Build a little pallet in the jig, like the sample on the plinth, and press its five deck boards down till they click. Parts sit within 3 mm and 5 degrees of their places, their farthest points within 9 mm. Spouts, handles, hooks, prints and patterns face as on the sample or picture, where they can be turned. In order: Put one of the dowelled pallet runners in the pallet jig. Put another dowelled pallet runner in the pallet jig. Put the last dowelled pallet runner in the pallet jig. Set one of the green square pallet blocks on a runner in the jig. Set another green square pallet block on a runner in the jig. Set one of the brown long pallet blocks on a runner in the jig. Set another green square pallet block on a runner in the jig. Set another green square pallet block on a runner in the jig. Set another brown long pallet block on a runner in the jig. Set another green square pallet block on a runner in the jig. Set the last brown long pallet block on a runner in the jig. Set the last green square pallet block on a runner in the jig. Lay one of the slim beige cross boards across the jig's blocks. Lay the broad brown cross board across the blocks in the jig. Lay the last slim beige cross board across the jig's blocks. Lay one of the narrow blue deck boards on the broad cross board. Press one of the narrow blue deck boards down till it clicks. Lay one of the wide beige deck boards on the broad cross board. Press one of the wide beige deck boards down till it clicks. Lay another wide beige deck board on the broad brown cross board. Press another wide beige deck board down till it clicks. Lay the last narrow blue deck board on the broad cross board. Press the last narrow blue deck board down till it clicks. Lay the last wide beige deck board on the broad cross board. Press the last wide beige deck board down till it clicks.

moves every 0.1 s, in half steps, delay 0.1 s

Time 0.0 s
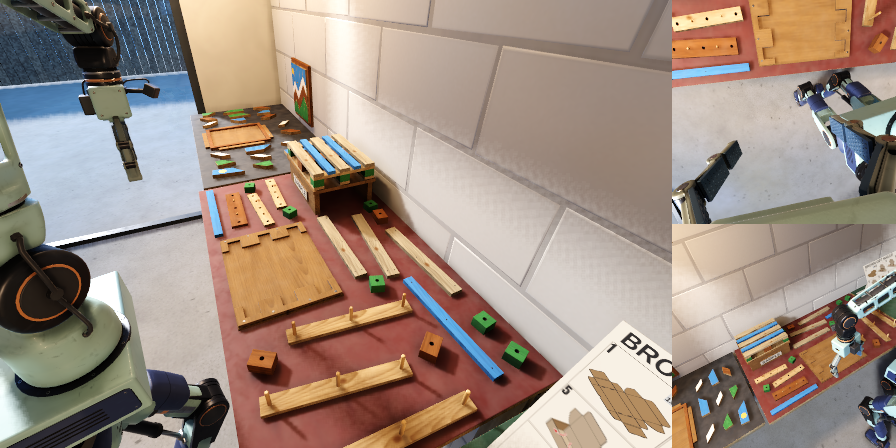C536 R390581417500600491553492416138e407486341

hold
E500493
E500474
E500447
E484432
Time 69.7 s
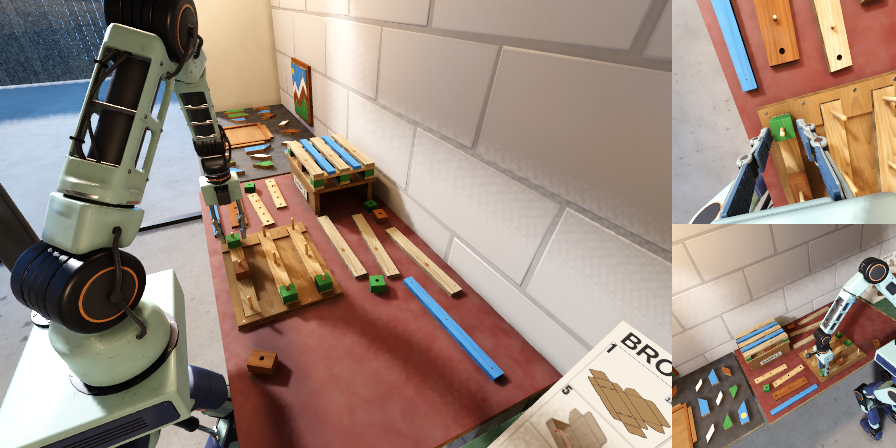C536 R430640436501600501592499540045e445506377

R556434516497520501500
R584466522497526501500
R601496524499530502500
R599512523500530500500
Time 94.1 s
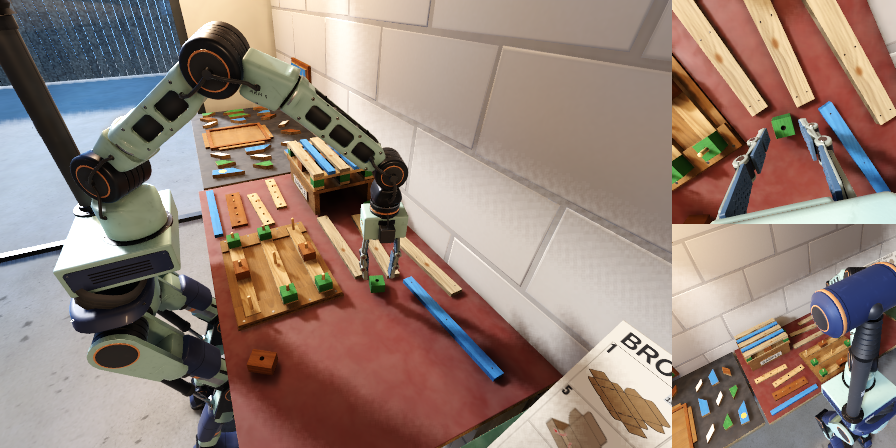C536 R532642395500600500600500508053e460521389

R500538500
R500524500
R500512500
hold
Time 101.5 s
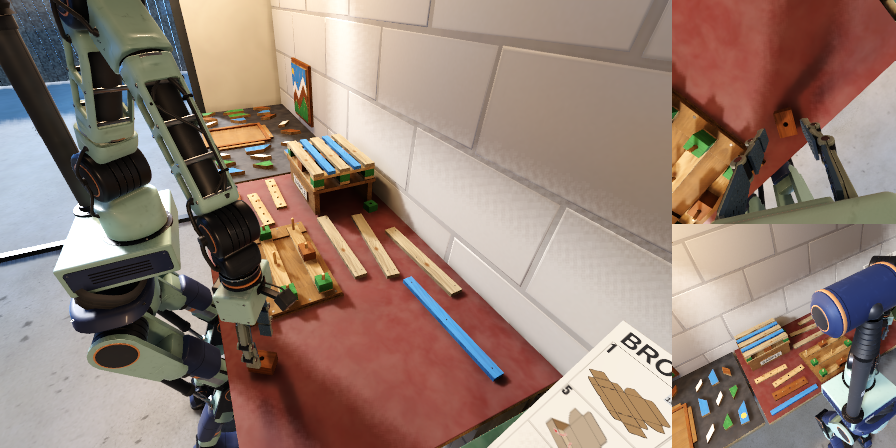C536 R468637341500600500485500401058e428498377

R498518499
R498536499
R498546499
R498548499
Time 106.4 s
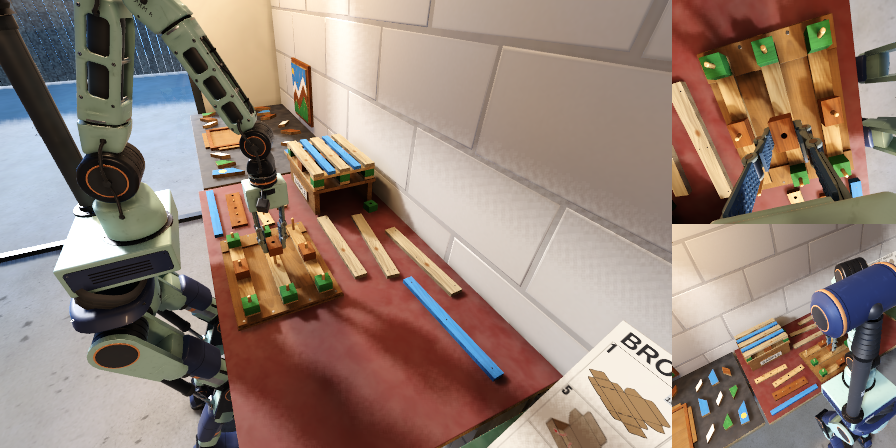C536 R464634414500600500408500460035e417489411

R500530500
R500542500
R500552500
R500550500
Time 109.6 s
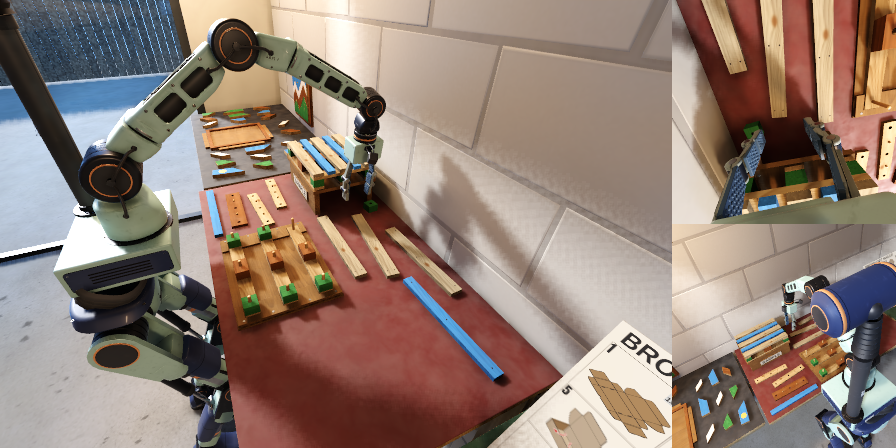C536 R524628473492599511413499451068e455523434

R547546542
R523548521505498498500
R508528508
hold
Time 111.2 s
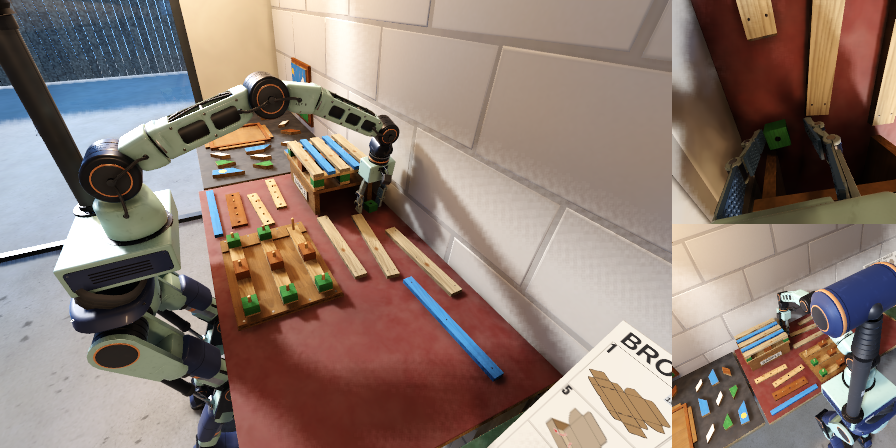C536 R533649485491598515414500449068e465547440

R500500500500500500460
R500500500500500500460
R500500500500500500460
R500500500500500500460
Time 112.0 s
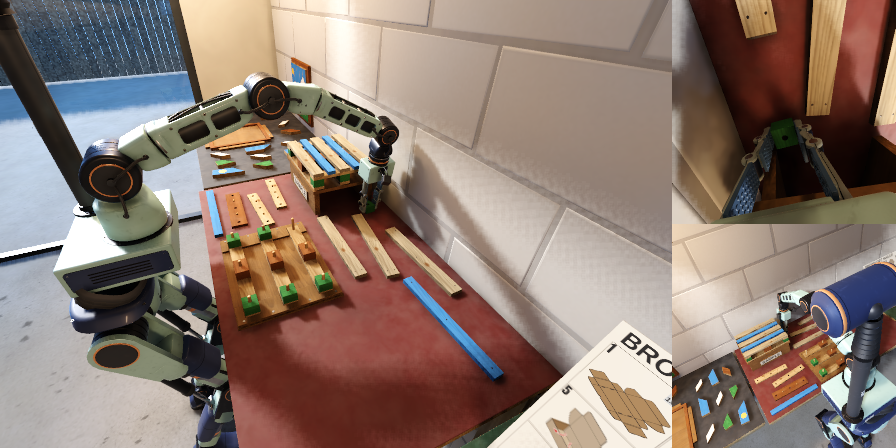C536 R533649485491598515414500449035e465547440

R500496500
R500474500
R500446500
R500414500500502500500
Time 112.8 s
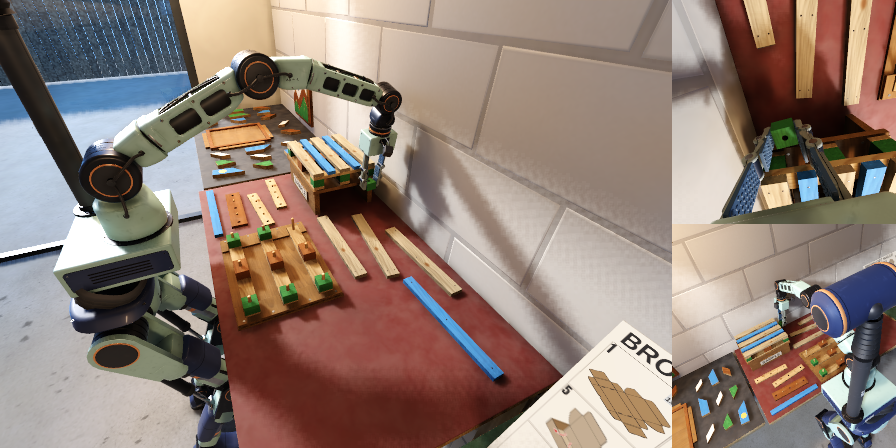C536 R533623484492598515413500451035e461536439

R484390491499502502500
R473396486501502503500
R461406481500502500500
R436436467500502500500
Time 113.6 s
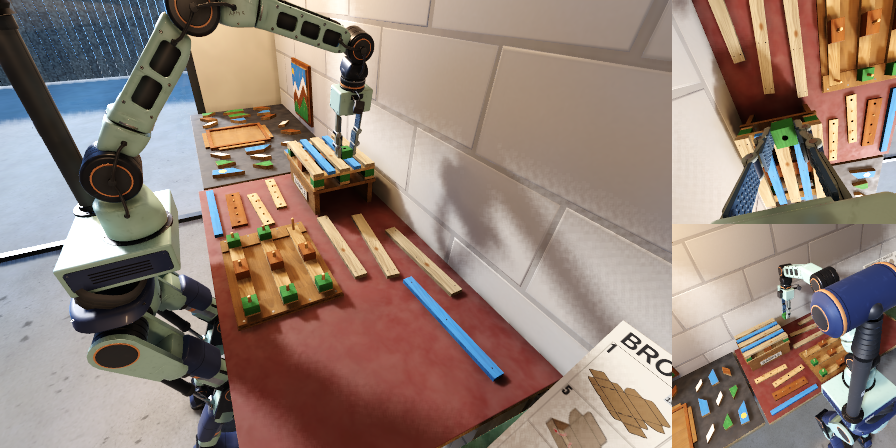C536 R510593472493598516411501455035e439505428

R399502447497502501500
R401500448497502501500
R402504449499502502500
R412524453499502502500
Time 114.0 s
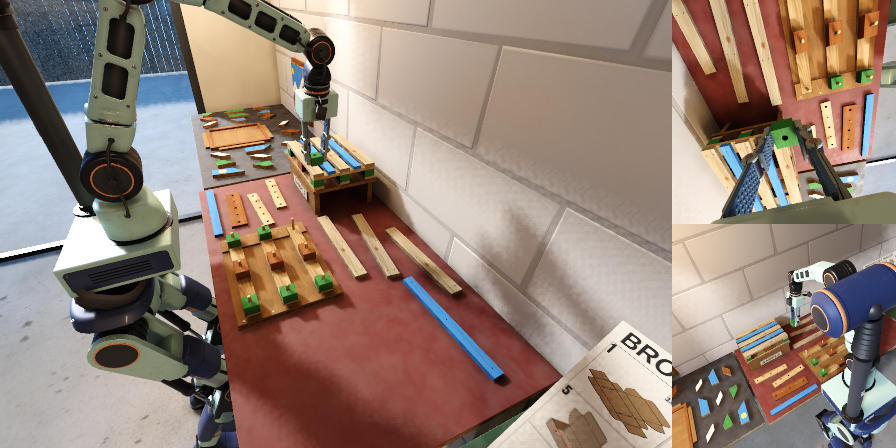C536 R488593461494599516410501457035e421492419

R424552458498504504500
R447580470
R467598481499502502500
R482608490
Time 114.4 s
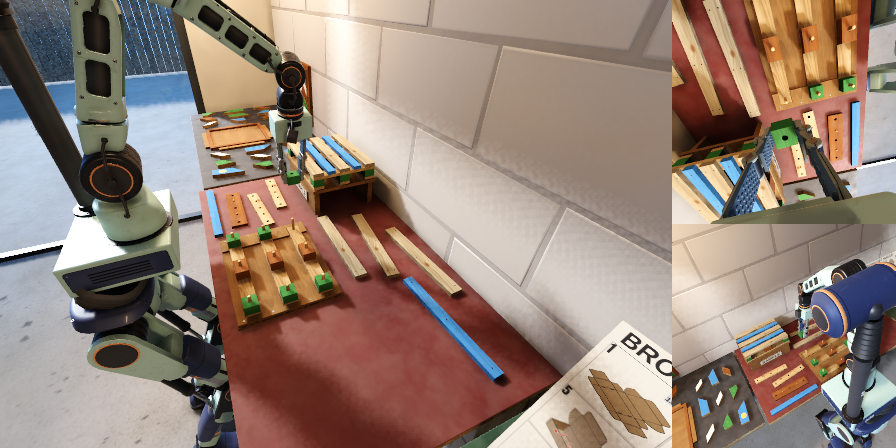C536 R474607453493598516409500459035e411488414

R489606495498504499500
R495588498
R499564497
R501532498
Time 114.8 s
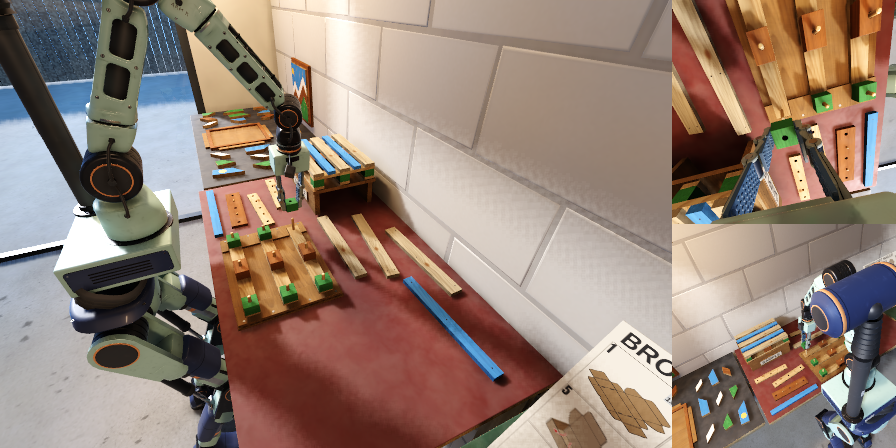C536 R472627453493599515408499460035e422492419

hold
hold
hold
R501512498
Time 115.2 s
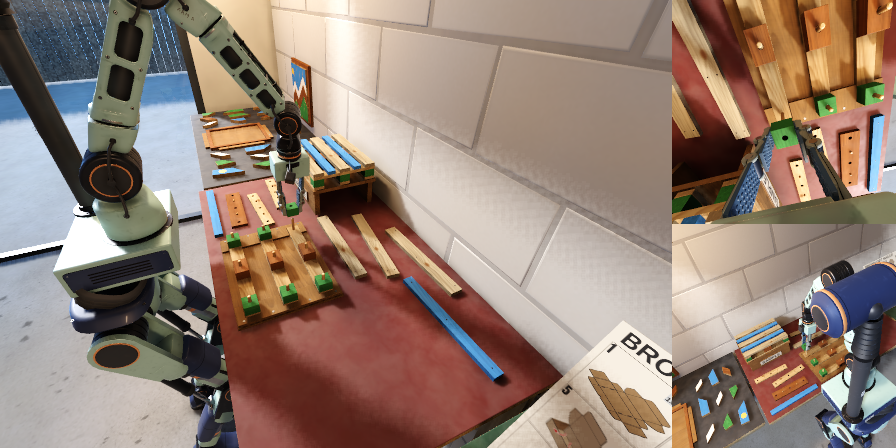C536 R472630452493599515408500460035e424494420

R501524498
R501526498502500501500
R501522498
R501526498
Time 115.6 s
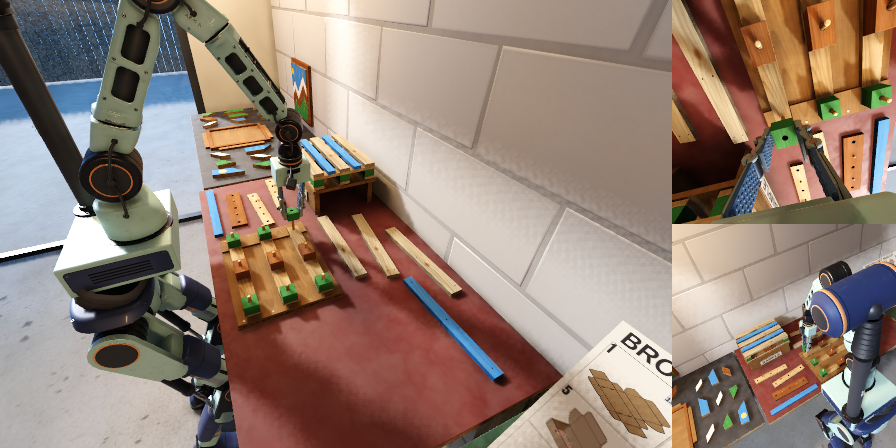C536 R472634452493598516408500460035e427495421

R500532500
R500542500
R500550500e540524504
R500546500
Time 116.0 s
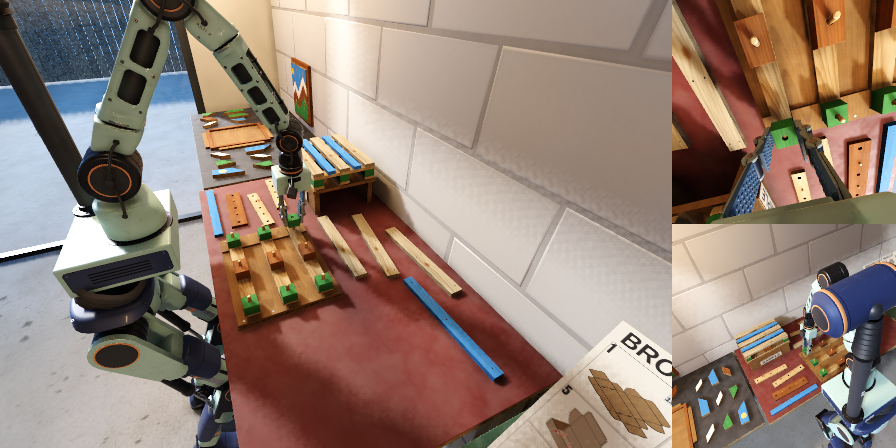C536 R472641452493598516408500460035e432498422

R501536498
hold
R501514498
hold
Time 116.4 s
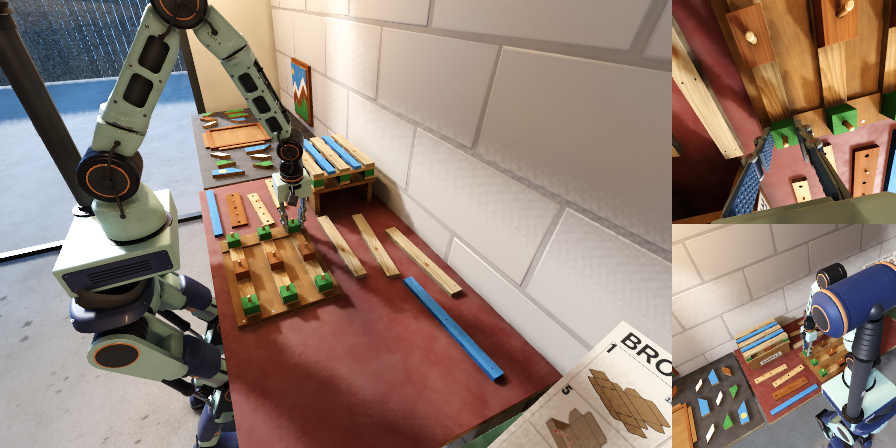C536 R472645452493598517408500460035e437501422

hold
R500506500498500499510
R500500500
R500498500
R501496498500500500500
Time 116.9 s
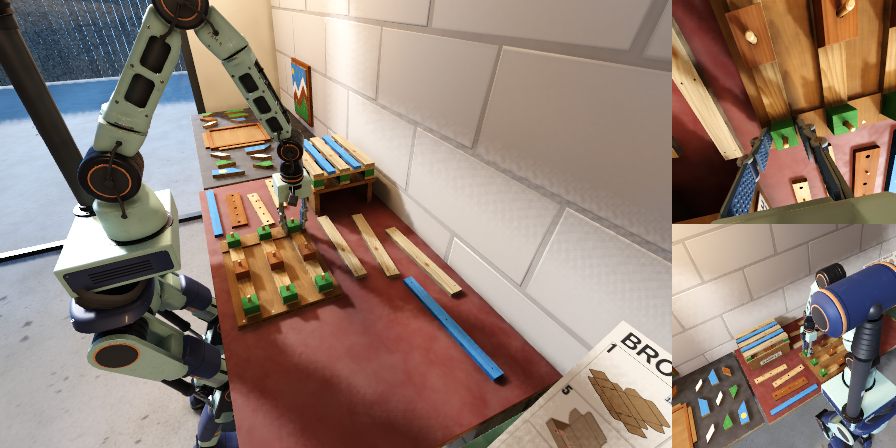C536 R472646452493598516408500460045e436501423

hold
R502496501
R499476502
R498458505
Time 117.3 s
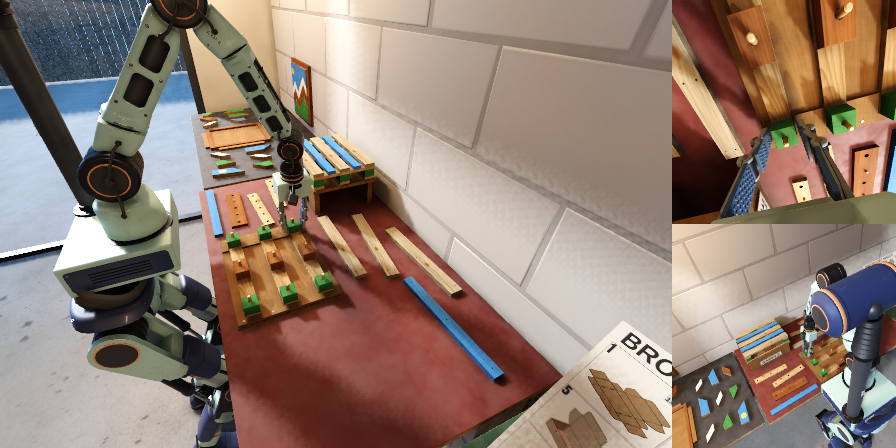C536 R472645452492598516408499460045e436501423

R486454531498500499500
R475464563495502498513
R466478583493502497500
R463488591493500497500
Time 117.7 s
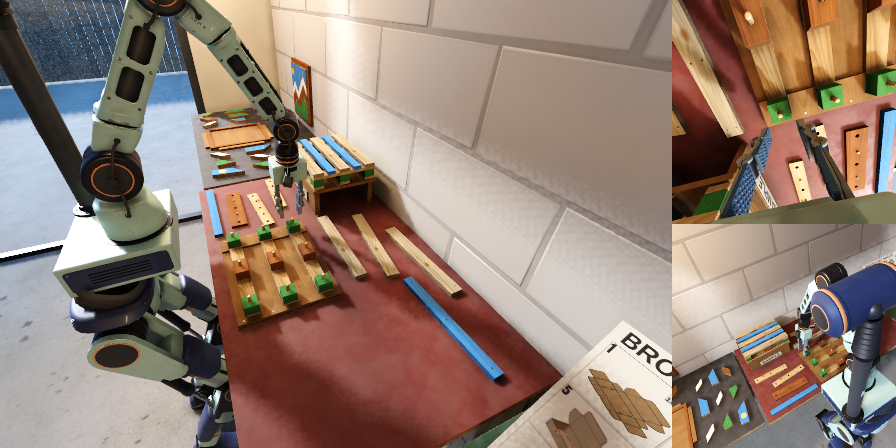C536 R468636461494599514408500461048e428496425

R463494591494500499500
R462498592494502499500
R464500591493502497500
R462502592493502495500
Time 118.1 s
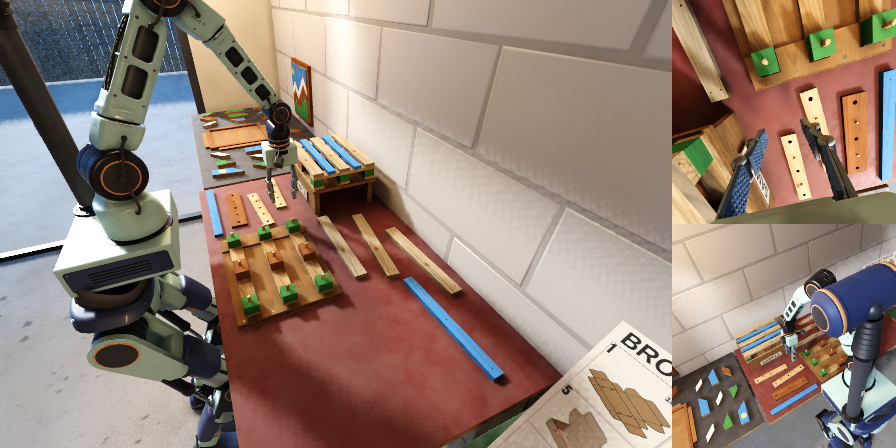C536 R460635481496600508408499462058e421498436

R462502592495502496500
R462502592495500498500
R462504592495500498500
R464508587495502498500
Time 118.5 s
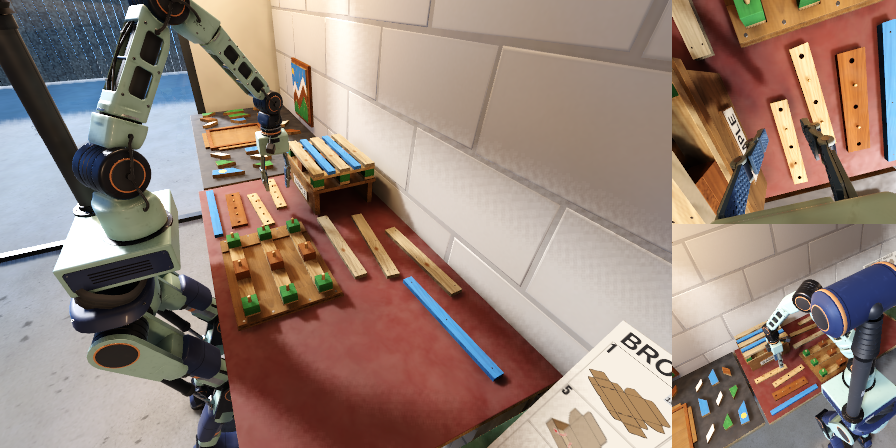C536 R452635501498600503407500463058e415502449

R473512567495502498500
R482514547
R490510524
hold
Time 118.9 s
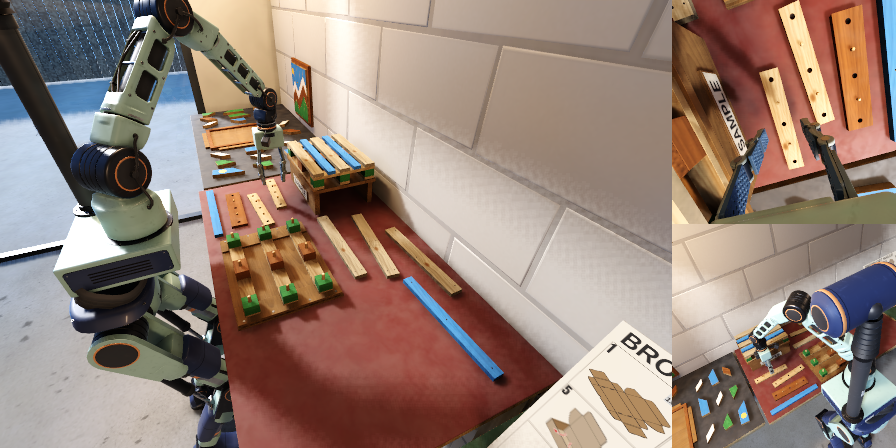C536 R447637515500600499407499464058e411509459

hold
hold
R504518502
R505536504
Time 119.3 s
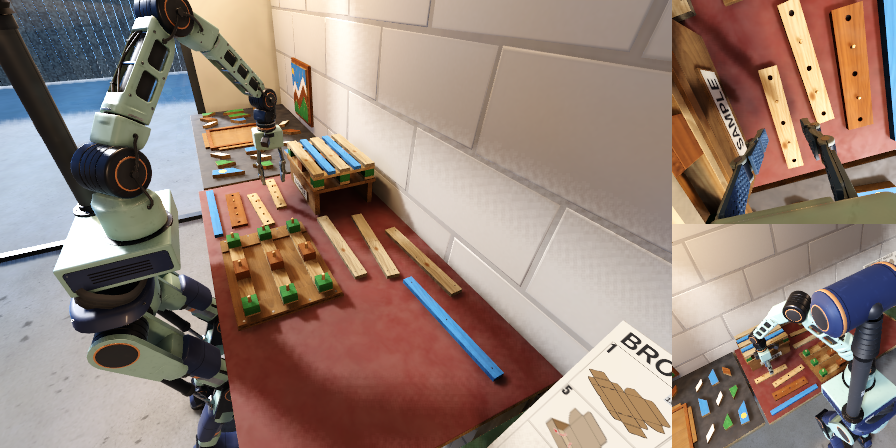C536 R447638515500600500407500464058e411509460

R503548503
R501550503
R500540500
R500526500
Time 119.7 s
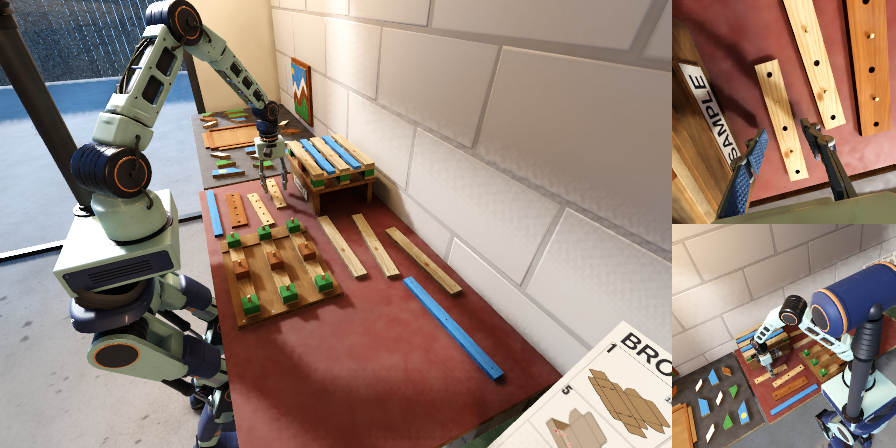C536 R447648515499600500407499464058e414514464

R500510500
hold
hold
R500500500498500499460
R500500500498500499460
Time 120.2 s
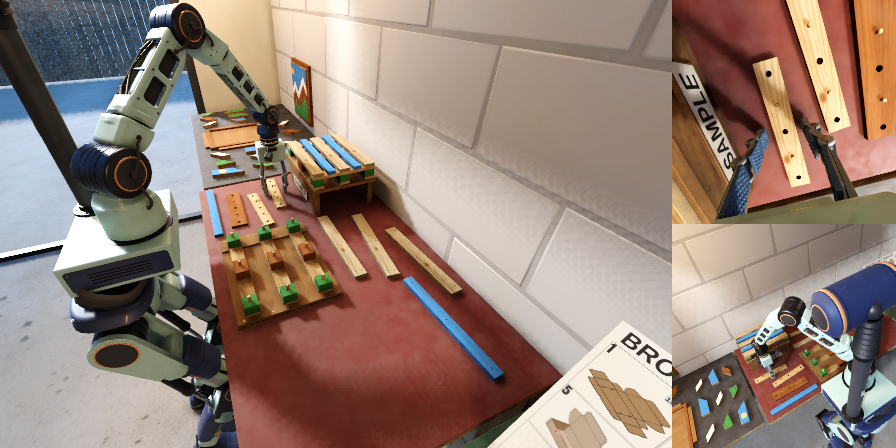C536 R447650515500600500407500463058e414516466

R500500500500500500460
R500500500500500500460
R500500500500500500460
hold
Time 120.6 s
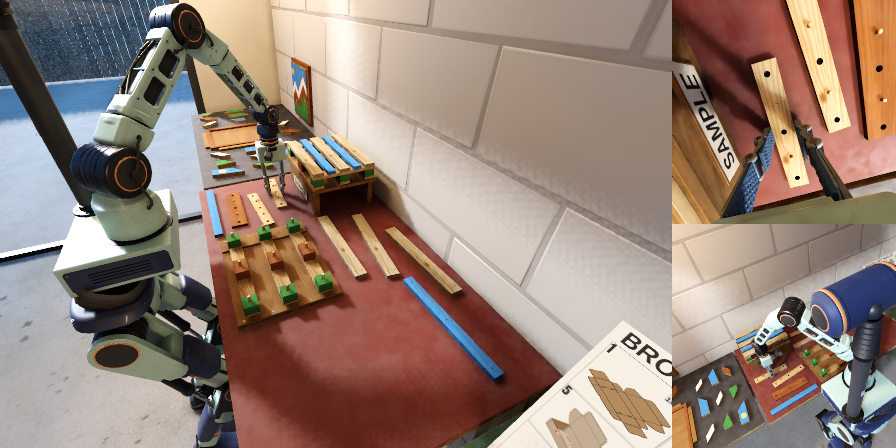C536 R447650515500600500407500463035e414516466

hold
hold
R500488500500498500500
R501468498500496500500
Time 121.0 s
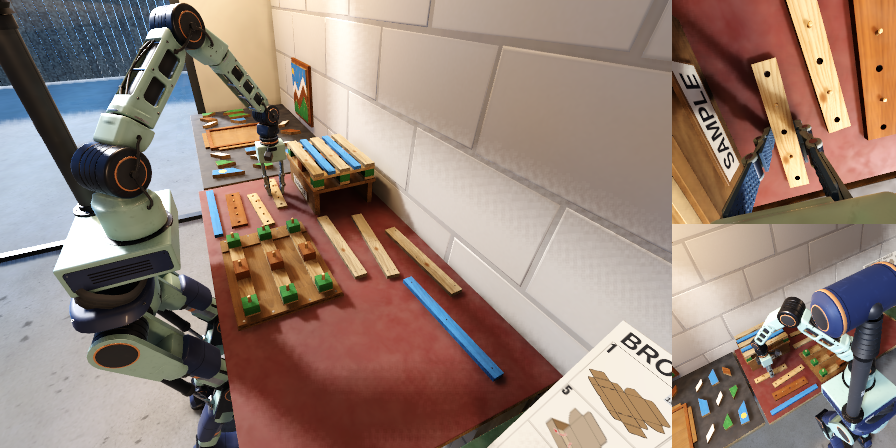C536 R447650515500600500407500463035e414516466

R501450492500488500500e498470469
R500444485500474500500
R501446472500466500500
R502452461500464500500
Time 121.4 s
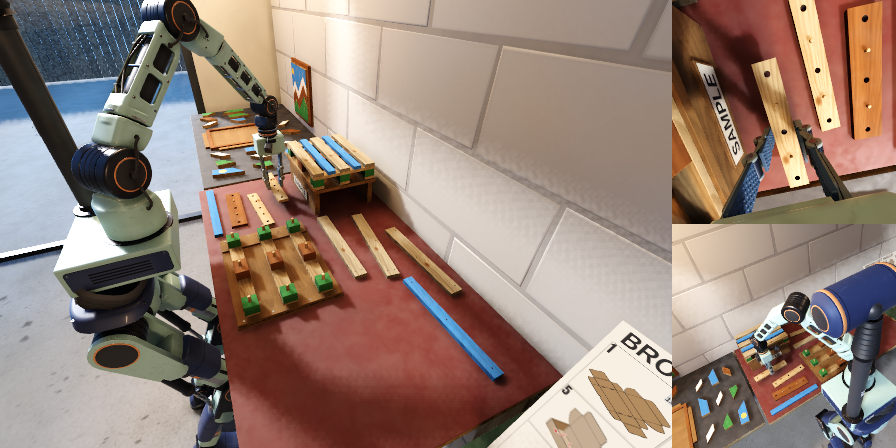C536 R447641514500600500411500454035e413510460

R501462452500462500500
R504470447499462502500
R503478443499464502500
R502484440500462500500
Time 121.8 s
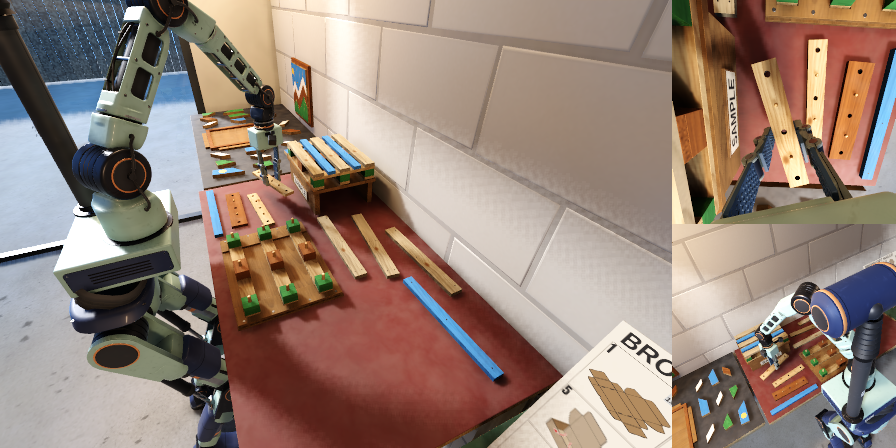C536 R448632504500600500427501431035e413502450

R502488440500462500500
R502490440497464501500
R505492439497464501500
R503496438500464500500
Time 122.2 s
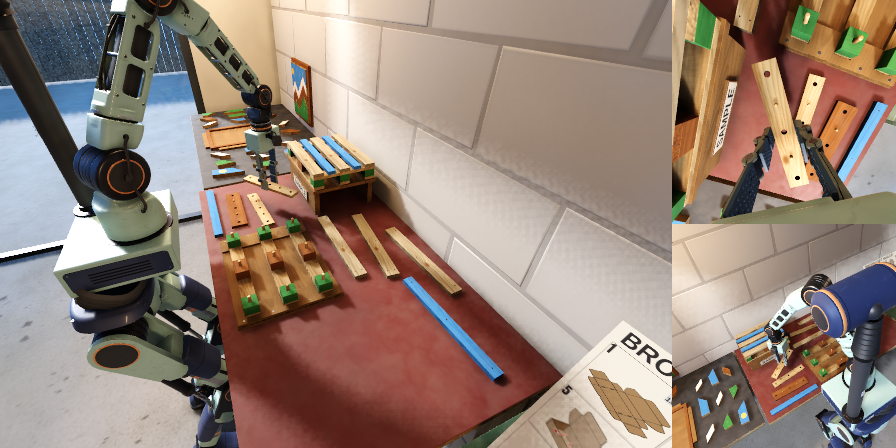C536 R448629491500600500450500414035e414497440

R503498438500462500500
R503500438500462500500
R503500438500464500500
R503500438497464501500
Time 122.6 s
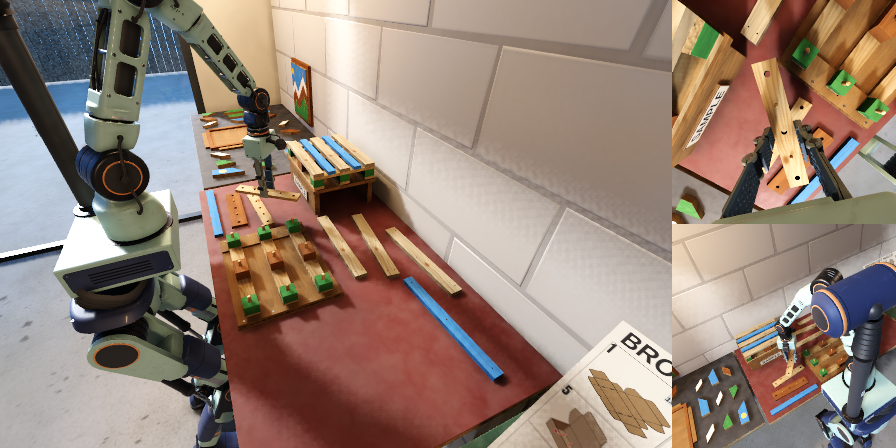C536 R449629477500600501476501403035e413493431

R502500440497464501500
R503500438500464500500
R504502436500462500500
R503502438500462500500
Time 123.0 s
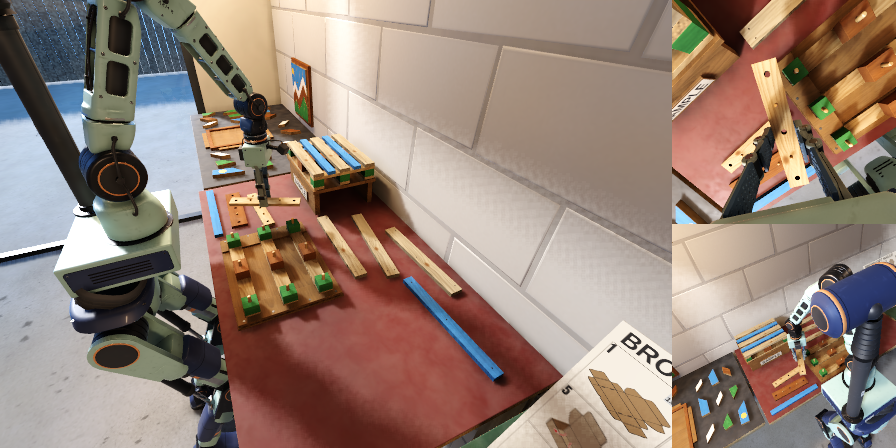C536 R450629464500600500503500400035e412490423

R502504440498462499500
R502504440498464499500
R504510447500470500500
R502518460499482502500
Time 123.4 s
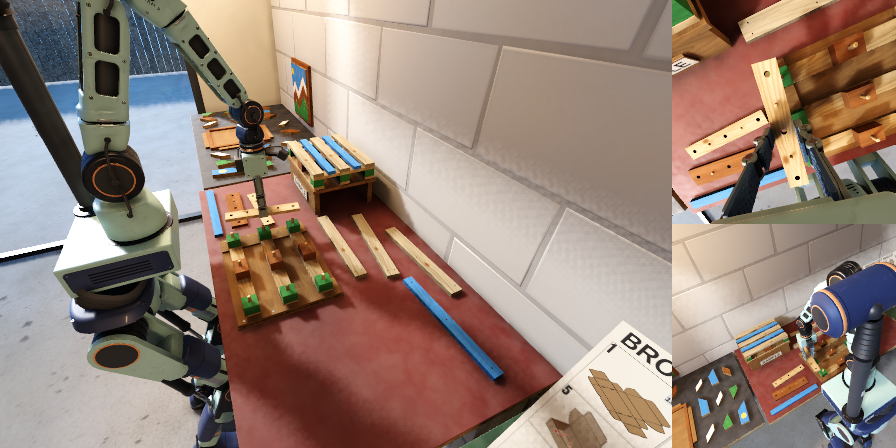C536 R450630450500600500530500405035e410489417

R501518477497492501500
R500508491498496499500
hold
R500500500
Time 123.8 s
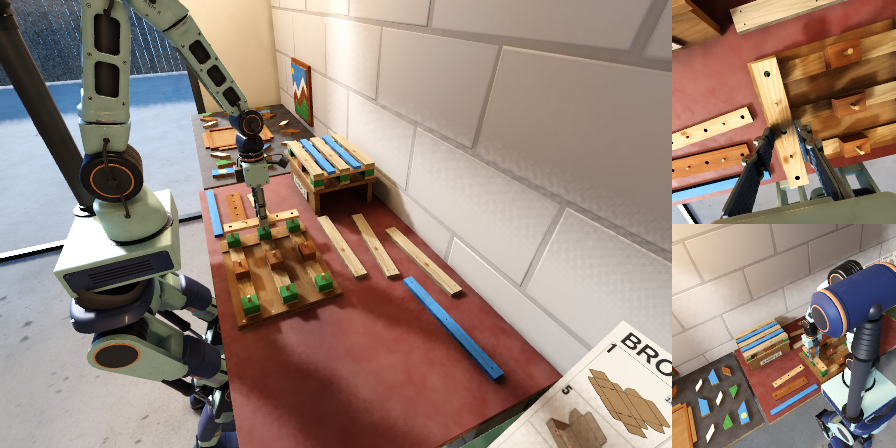C536 R450633444500600500539500408035e412489416

hold
R500506500
R498514499
R498520499
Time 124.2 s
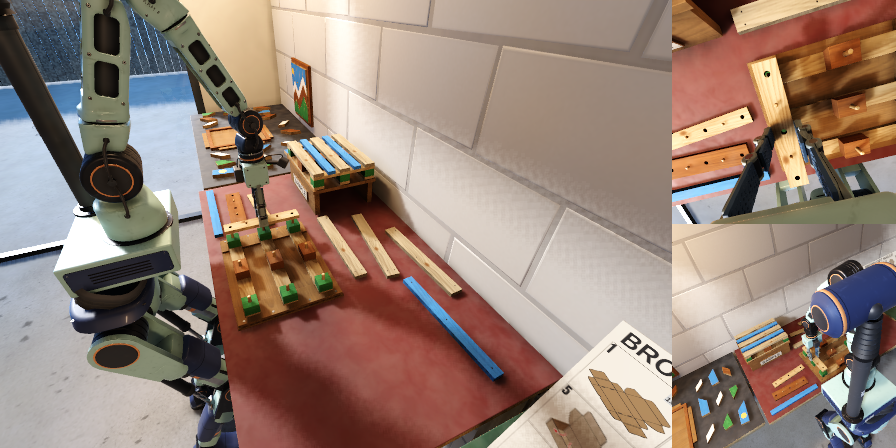C536 R450633444500600500539500408035e413489417

R500520500500502500500
R500518500
R498520499
R498522499
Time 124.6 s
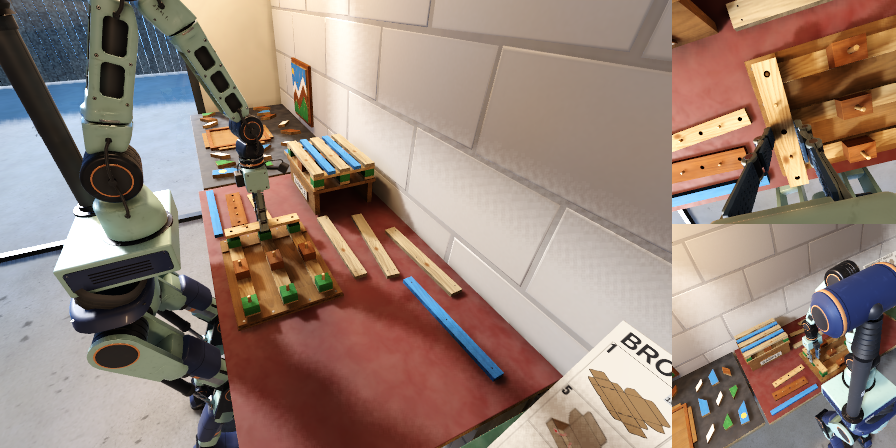C536 R450637444500600500539500408035e416490419

R498522499498500499500
R498522499
hold
hold
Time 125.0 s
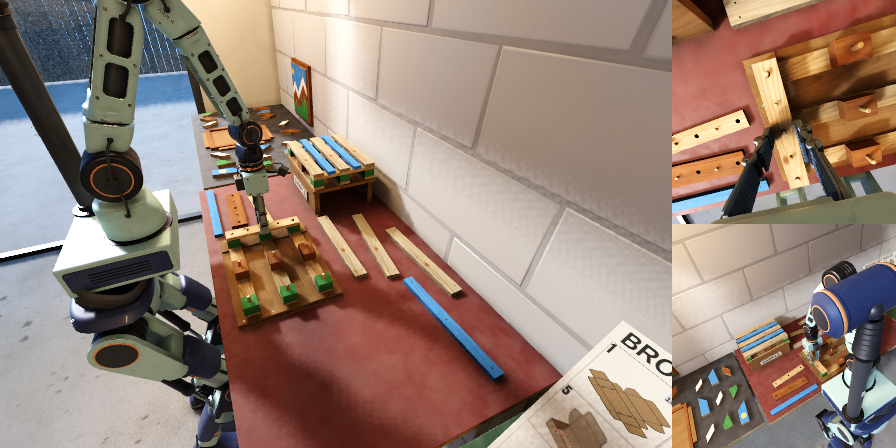C536 R450640445502600500539499408035e418491421

R501508498499500502510
R501500498
R500498500
hold
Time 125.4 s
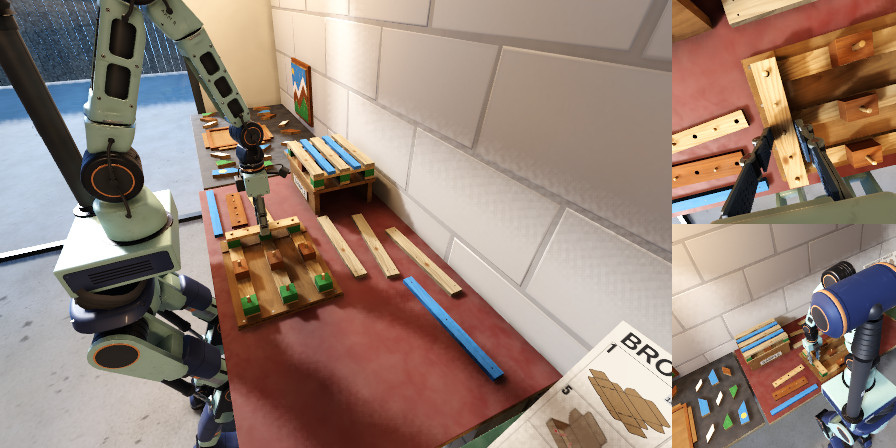C536 R450640444501600499539499408044e418492421

hold
R500496500
R500474500
R499454502500502500500
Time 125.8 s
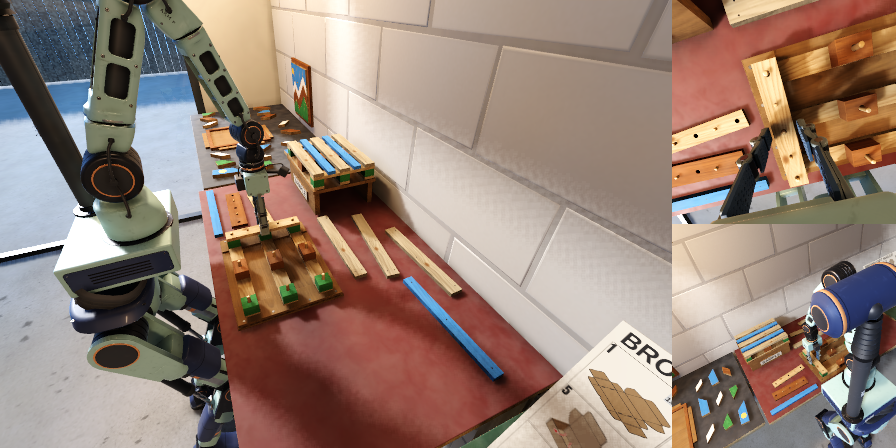C536 R450639444501600499539499408046e418491420

R489454515500514500500
R476466529500526500526
R471480535500532500500
R471490535500536500500
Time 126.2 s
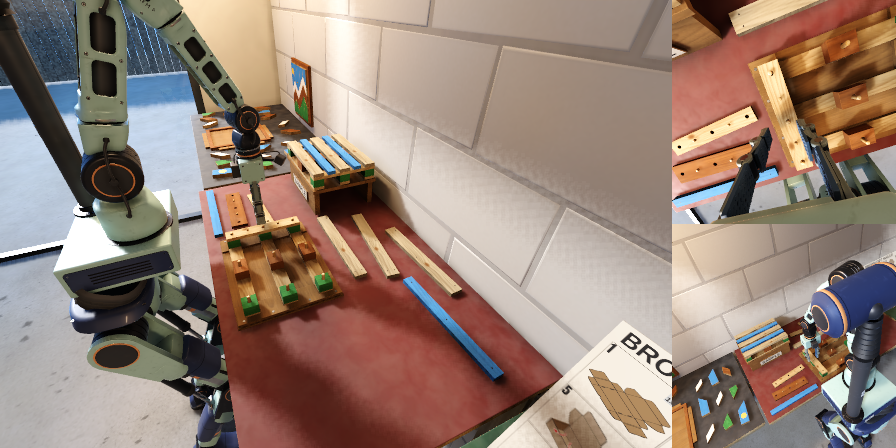C536 R448631448501600499529499404047e409488417

R471494537502538501500
R471496537502536501500
R471498537500536500500
R471498537499538502500
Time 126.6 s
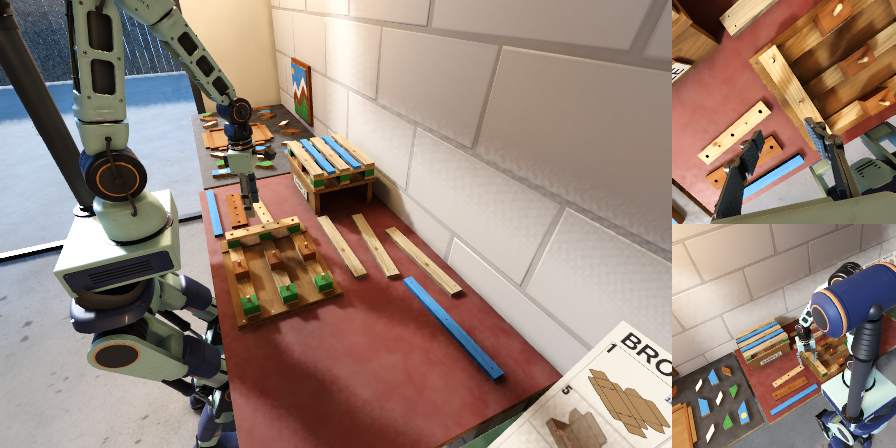C536 R441629456501600500502500400072e406488418

R471498537502538501500
R471500535502536501500
R471500535500536500500
R471500537500538500500
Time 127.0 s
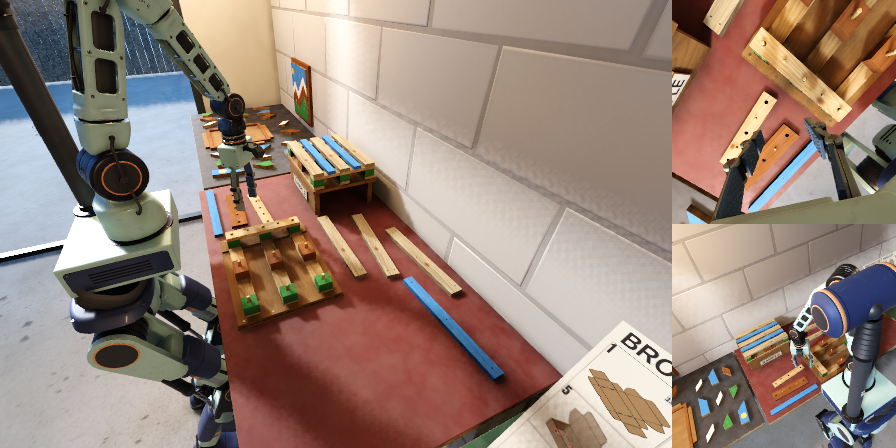C536 R435628464501600500475500403072e404488421

R471502537502538501500
R471502535502538501500
R471504537500538500500
R471504537500536500500
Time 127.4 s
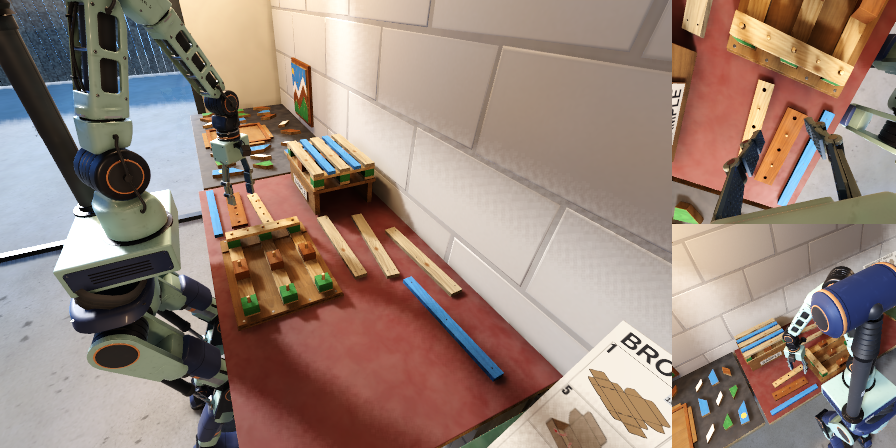C536 R429629472501600500449500414072e403489425

R471506535502536501500
R471508535502538501500
R472510538500538500500
R474514534500536500500
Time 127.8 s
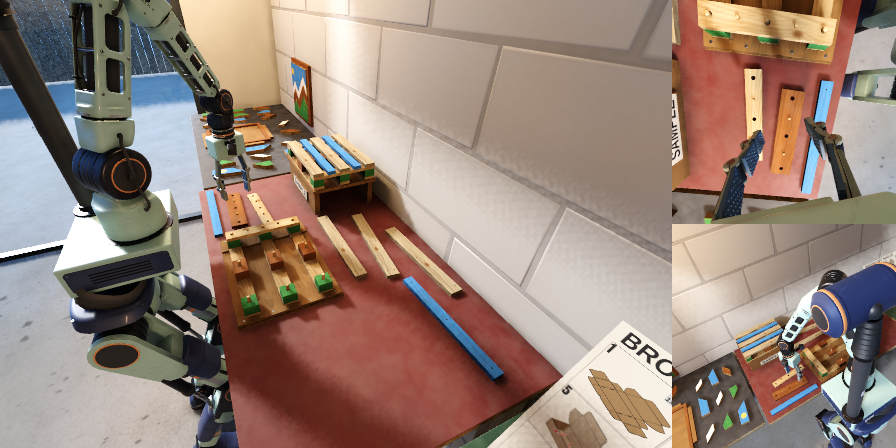C536 R422630480500600500427500432072e401490431

R476522531502536501500
R478528525502536501500
R486526518500528500500
R492522509500520500500
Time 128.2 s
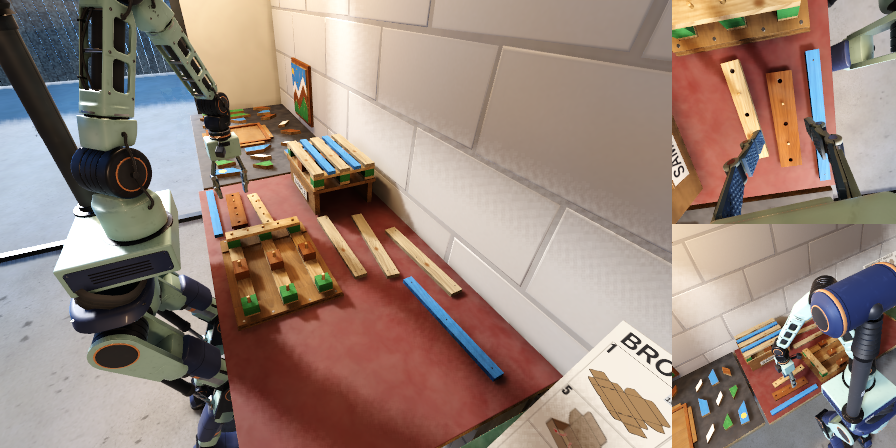C536 R417634487500600500411500454072e400493438

R498514504502512501500
hold
R501500498500500500500
hold
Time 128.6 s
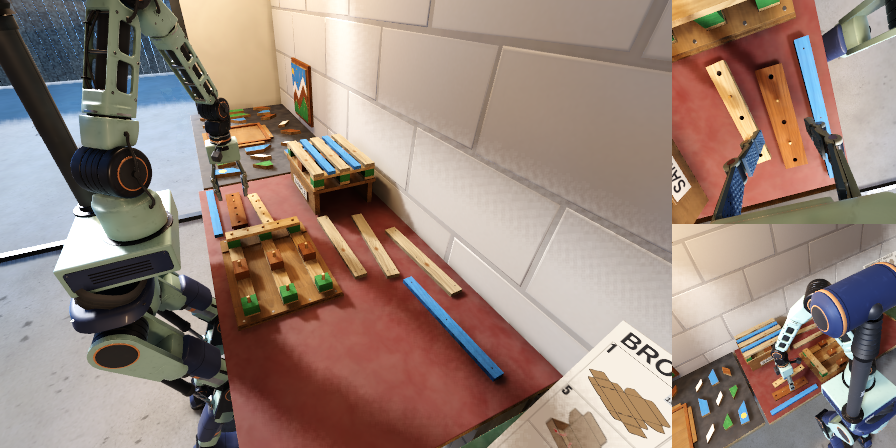C536 R416638488500600500407500464072e400495442

R500502500
R501516503
R501534503
R501548503
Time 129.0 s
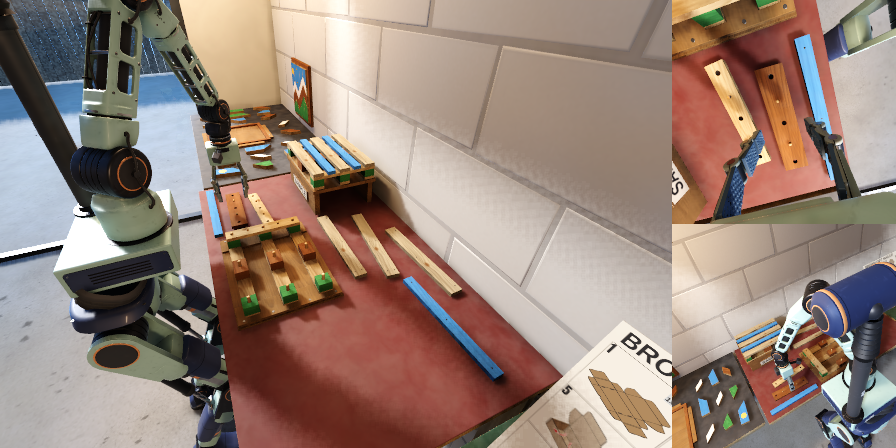C536 R416640488500600500407500463071e401495443

R502552501
R500540500
R500526500
hold
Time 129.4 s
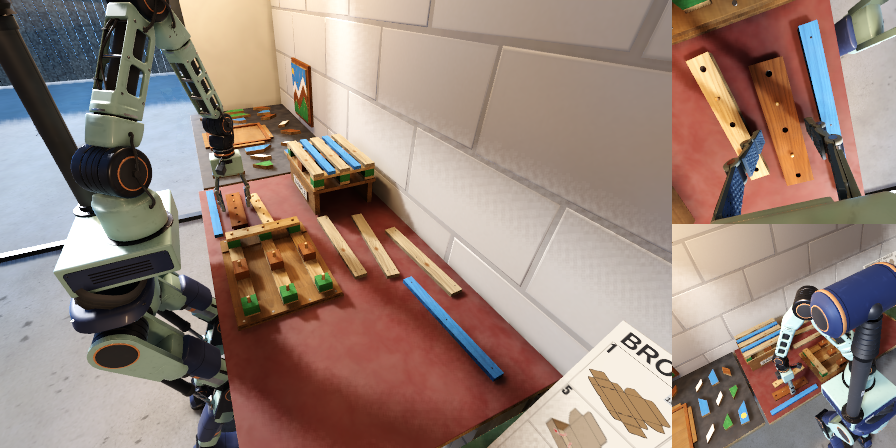C536 R416649488500600500407500463072e403500451

hold
hold
R500500500500500500460
R500500500500500500460
